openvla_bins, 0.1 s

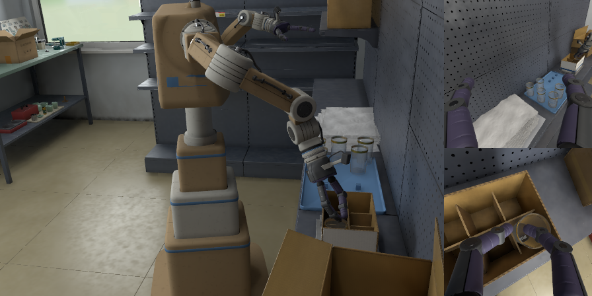R 297 167 1153, 38 92 -13, -64 15 -75, 14, tips 0 -16 146, 0 15 146. L 306 -453 1834, 59 40 -70, -81 36 -47, 126, tips 0 75 146, 0 -74 147. Base. Camera 723, -5 -92 -38

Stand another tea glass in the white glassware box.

128 114 130 128 125 126 30 128 128 128 128 128 128 128 128 128 128 128 128 255 128 128 128 128 128 128 128 128 128
